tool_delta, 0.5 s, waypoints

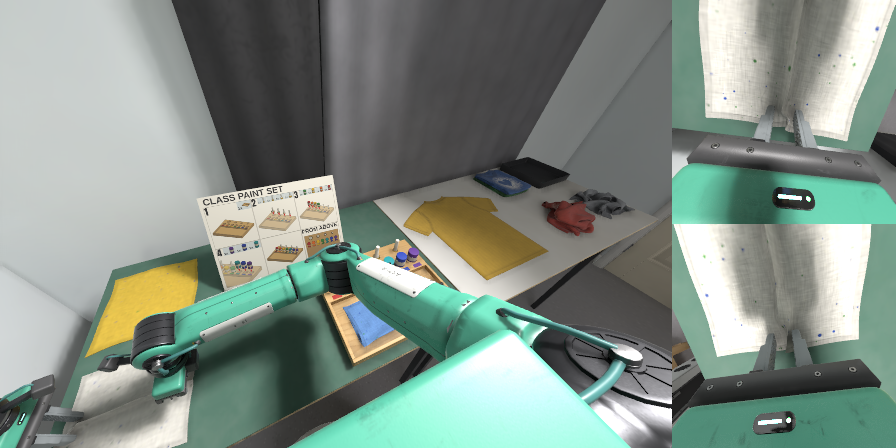R -358 628 148, -20 98 -8, -38 0 92, 24. L -551 627 69, 19 98 8, 39 0 -92, 28. Base. Camera 643, 0 66 75, 100 0 0

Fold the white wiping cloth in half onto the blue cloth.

R499499504499500499496 L499500504500500500486 B500499500
